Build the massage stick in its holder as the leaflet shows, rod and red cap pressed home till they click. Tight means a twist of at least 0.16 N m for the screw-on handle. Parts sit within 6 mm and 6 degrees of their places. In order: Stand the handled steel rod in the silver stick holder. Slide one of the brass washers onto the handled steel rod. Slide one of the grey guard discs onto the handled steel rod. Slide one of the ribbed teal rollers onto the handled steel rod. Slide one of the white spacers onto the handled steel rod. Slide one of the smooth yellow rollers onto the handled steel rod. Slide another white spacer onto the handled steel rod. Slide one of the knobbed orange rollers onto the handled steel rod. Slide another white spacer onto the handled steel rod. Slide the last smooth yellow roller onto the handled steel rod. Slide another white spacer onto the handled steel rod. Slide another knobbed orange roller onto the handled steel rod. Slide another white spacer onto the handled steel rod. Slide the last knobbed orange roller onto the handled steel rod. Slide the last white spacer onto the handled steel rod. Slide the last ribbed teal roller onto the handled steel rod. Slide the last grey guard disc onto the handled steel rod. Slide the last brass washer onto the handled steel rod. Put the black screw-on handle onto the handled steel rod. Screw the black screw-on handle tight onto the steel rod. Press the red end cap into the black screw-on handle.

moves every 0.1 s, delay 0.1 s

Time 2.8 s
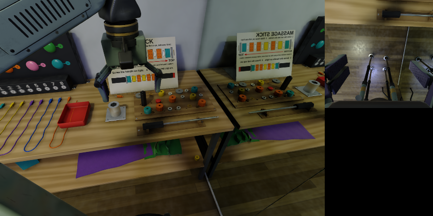C542 R479561331500600500598500521120e422535272 E488542

hold
B504499494
B515497480
B528493462
B537490449
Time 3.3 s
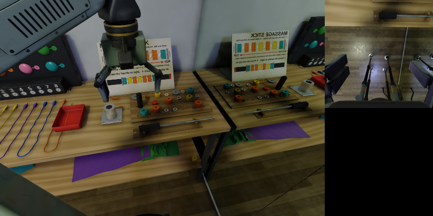C542 R479560332500600501598500521120e420535269 E488542

B538490447
B533491454
B524494467
B511497484
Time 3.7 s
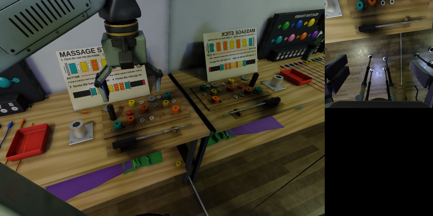C542 R479561331500600500598500521120e421535269 E488542

hold
hold
hold
hold
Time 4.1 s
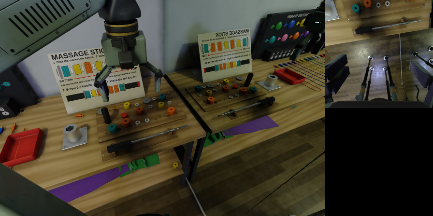C542 R479561331500600500598500521120e422535272 E488542

hold
hold
R500498500
R500492500e500491500
R500483500e500482500
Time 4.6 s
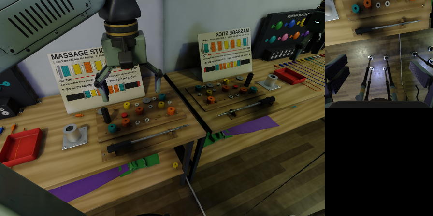C542 R479560331500600500598500521120e422535272 E488542

R500476500e500477500
R500473500e501477501
R500475500e501477501
R500477500e500477500
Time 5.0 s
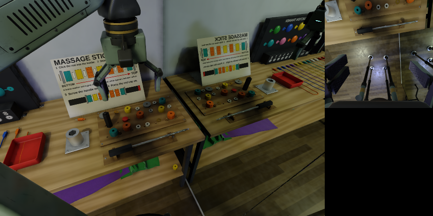C542 R479559331500600500598500521120e422535272 E488542

R500482500e499479499
R500490500e498486499
hold
hold
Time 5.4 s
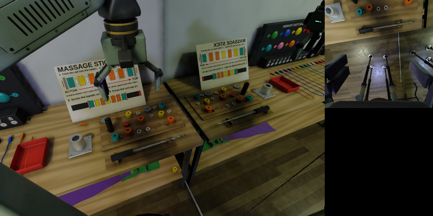C542 R479561331500600500598500521120e422535272 E488542

hold
hold
hold
E509500
E532500
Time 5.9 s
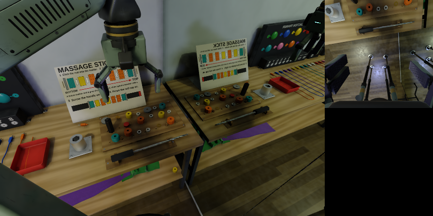C542 R479561331500600500598500521120e421535272 E488542

E561499
E581499
E581498
E559499
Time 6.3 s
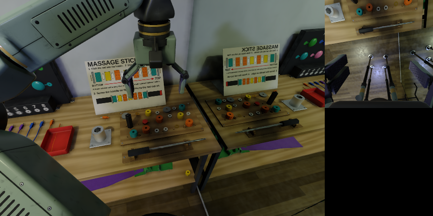C542 R500561333500600500600500502120e432535286 E500542

hold
hold
hold
hold
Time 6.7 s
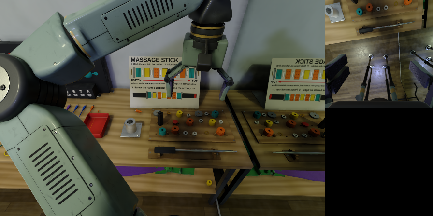C542 R521561331500600500598500481120e444535299 E511542

hold
hold
R500511502503493502460
R501522505506486504460
R501530507508481506460
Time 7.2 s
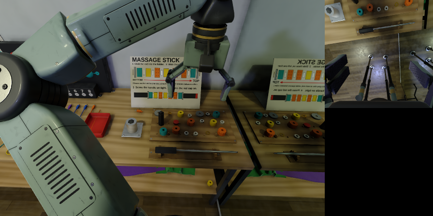C542 R521563331499600502599501485120e445535299 E511542

R500534508509478507460e503495499
R500537508510477507460e505505509
R501537508511477507460e508511517
R501537507511476508460e512503515
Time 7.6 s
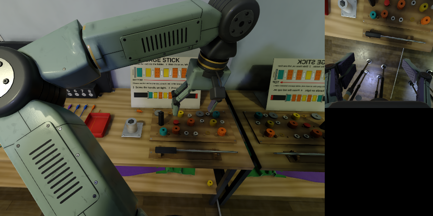C542 R522577335487598512598511517093e446534299 E511542

R501537507511476508460e516501516
R501536507511477507460e518505520
R501537507510477507500e522500518
R500536507510477507500e527488512
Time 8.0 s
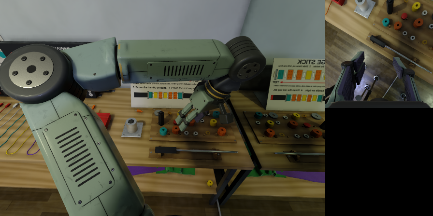C542 R522593338469593520584517552057e452536307 E511542

R500535507511477507500
R501536507511476507500
R501536507510476507500
R501536507510477507500
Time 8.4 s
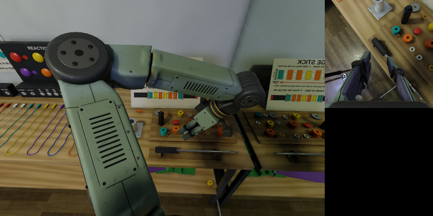C542 R522609341452585519558515580035e466533314 E511542

R501537506511476507500
R501537507512475507500
R501537508511474508500
R502536510507479507500
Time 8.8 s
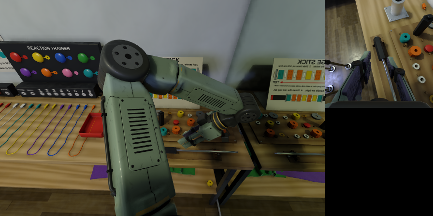C542 R522625344437577511524506597035e480540324 E511542

R502532510503488505500
R501520506501495502500
hold
hold
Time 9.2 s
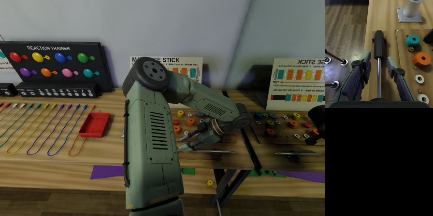C542 R523638348429570501502501600035e489551331 E511542

hold
R494498485500502500500
R488497468500504500500
R485498459500505500500
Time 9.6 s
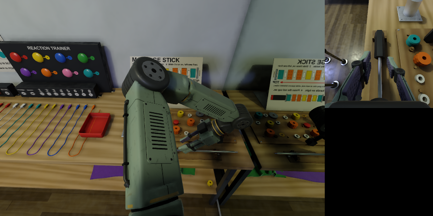C542 R522638345429571502503500600035e488550330 E511542

R486501460500505500500
R491502475
hold
R500500499
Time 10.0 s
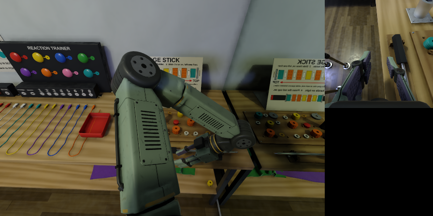C542 R517638330430571508510499599035e483547328 E511542

R500500500
R500500502
R504500512500499500500
R509500524500497500500
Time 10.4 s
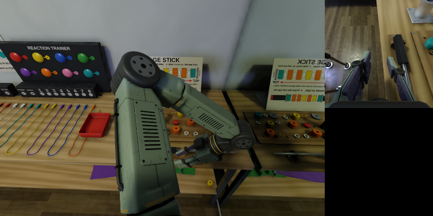C542 R517638330430571507510500600035e483547328 E511542

R512500532500496500500
R513501534500495500500
R510507528
R507515519500498500500
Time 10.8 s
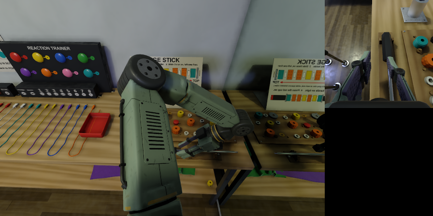C542 R521638343429571503504500600035e487550330 E511542

R503521509
R501523503
R500518500
R500513500
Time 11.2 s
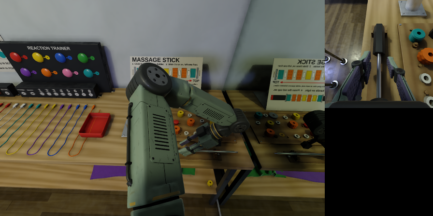C542 R523646348429570501502501600035e490556333 E511542

R500506500
hold
hold
hold
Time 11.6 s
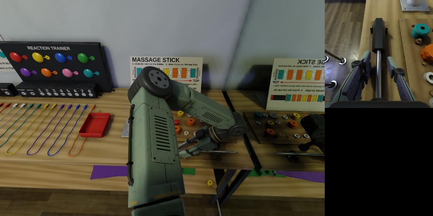C542 R523649348429571501502500600035e491558333 E511542

R500500500500500500465
hold
hold
hold
hold
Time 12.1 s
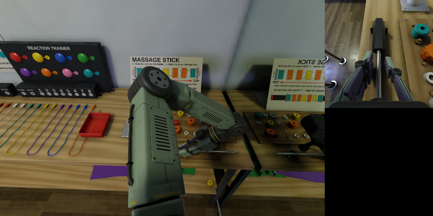C542 R523649348429571501502500600021e491558333 E511542

hold
hold
hold
hold
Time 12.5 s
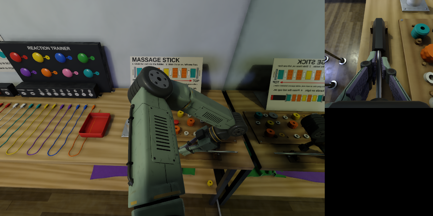C542 R523649348429571501502500600009e491558333 E511542

hold
R498492501500500499500
R494478503500500498500
R487468507500500493500
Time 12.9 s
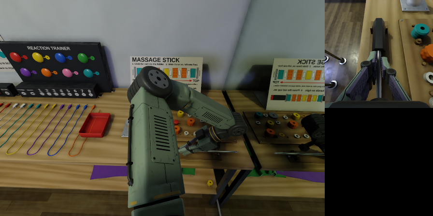C542 R522648348430571501502500600009e490557333 E511542

R479465511500499486500
R473468515499499480500e435477470
R470473517499500477500e424498466
R468477517499500476500e426508462
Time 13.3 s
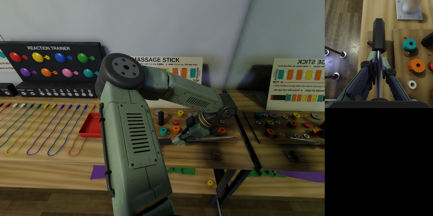C542 R515634352445584501502500600009e471546324 E511542

R467478518499500475500
R468478517499500476500
R468478518499500476500
R468478518499500475500
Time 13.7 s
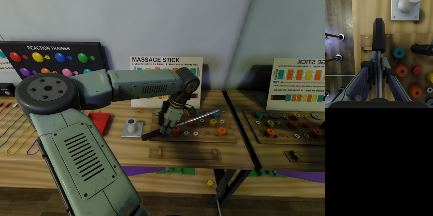C542 R501625360480598501503500600009e442550306 E511542

R468478518499500475500
R468477518499499475500
R468477518499500475500
R469478517499500475500e487524486
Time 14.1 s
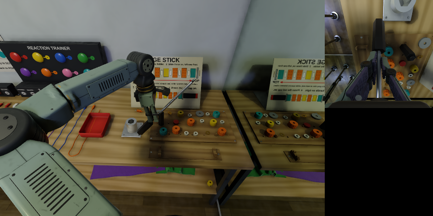C542 R487615367518598499502500600009e428560292 E511542

R469477517499500474500e492523492
R466480519500500475500e497523500
R463488521500500479500
R462496521499500483500
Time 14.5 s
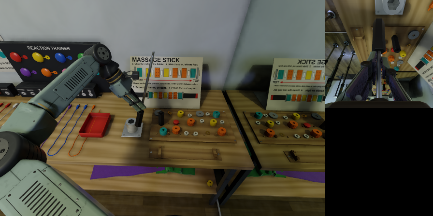C542 R473606375554584499503500600009e424571288 E511542

R464503520499500487500
R474505515500500492500
R488503507500500497500
hold
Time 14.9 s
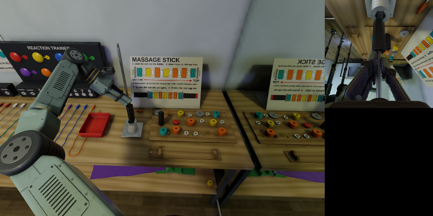C542 R458605383571571498503500600009e428578296 E511542

hold
hold
R500504500
R500508499501500501500
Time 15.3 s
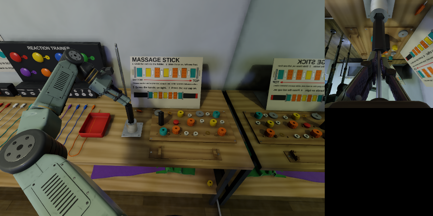C542 R457606383570571498503500600009e428578296 E511542

R499512499
R499513499500500501500
R500517500
R500522500
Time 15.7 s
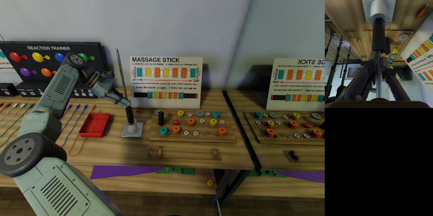C542 R457610383570572499503499600009e427580295 E511542

R500526500
R500526500
R500521499
R500514499
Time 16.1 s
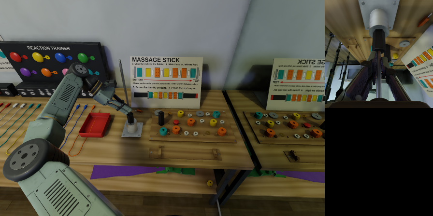C542 R457621383569572498503499600009e427585295 E511542

R500509499
R501509500
R501510500
hold
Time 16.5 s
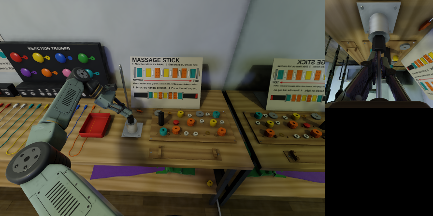C542 R457624383570572499503499600009e427587295 E511542

hold
R501503499
R501498499
R501497499
hold
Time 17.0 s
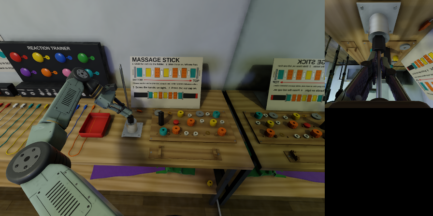C542 R457624383570572499503499600009e427587294 E511542

hold
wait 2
R500499500
hold
R500499499500500500500
